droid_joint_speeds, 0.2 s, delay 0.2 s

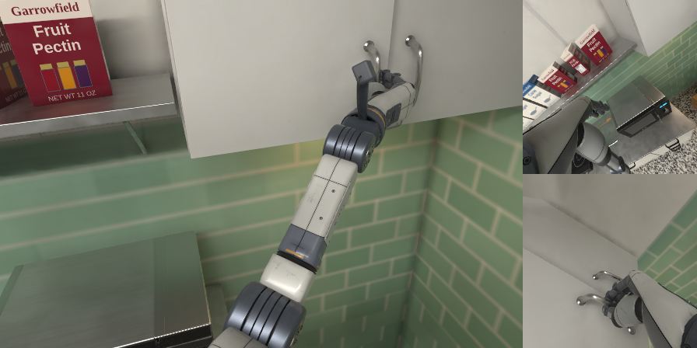R joints 71 37 25 54 -6 -30 87, 571 -661 1643, 97 -17 17, -17 -98 1, 0, tips 16 42 123, 21 55 125, 5 51 123, -13 51 122, -27 58 109. L joints 161 5 -80 63 -63 115 -113, 267 -31 1723, 0 0 -100, -100 0 0, 96, tips 15 12 123, 21 -106 124, 4 -106 125, -12 -107 122, -28 -104 102. Torso joints 902. Camera -24 -296 1810, 86 -20 -47, -26 -96 -6

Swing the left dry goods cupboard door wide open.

[-0.40, -0.32, 0.30, 1.06, -0.57, -0.56, 0.12, 1.00, 0.000, 0.000, 0.000, 0.000, 0.000, 0.000, 0.000, 0.000, 0.000, -0.001, -0.005, -0.003, 0.000, 0.000, 0.000, -0.03, -0.06, -0.03, -0.07, -0.03, -0.02, -0.04, 0.00, 0.000, 0.000, 0.000, 0.000, 0.000, 0.000, 0.000, 0.000, 0.000, 0.000, 0.000, 0.000, 0.000, 0.000, 0.000, 0.000]
